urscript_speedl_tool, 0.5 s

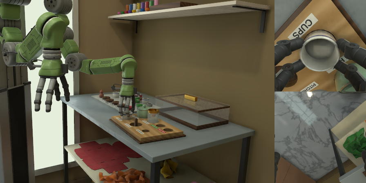R -280 220 879, 0 100 0, 16 0 99, 126, tips 18 -74 147, 18 74 147, -18 74 147, -18 -74 147. L -42 372 1325, 0 100 0, 30 0 95, 44, tips 19 30 146, 18 -31 146, -18 -30 146, -18 30 146. Base. Camera 429, 1 19 98, 100 -3 0

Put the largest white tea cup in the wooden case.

speedl(in_tool([0.000, 0.000, 0.000, 0.00, 0.00, 0.00]), a=5) # right
rq_move(0) # right
set_thumb([0.000, 0.000, 0.000]) # right
set_index([0.000, 0.000, 0.000]) # right
set_middle([0.000, 0.000, 0.000]) # right
set_ring([0.000, 0.000, 0.000]) # right
speedl(in_tool([0.000, -0.001, 0.020, 0.00, 0.00, 0.00]), a=5) # left
rq_move(196) # left
set_thumb([0.000, 0.000, 0.000]) # left
set_index([0.000, 0.000, 0.000]) # left
set_middle([0.000, 0.000, 0.000]) # left
set_ring([0.000, 0.000, 0.000]) # left
set_base([0.000, 0.000, 0.000])
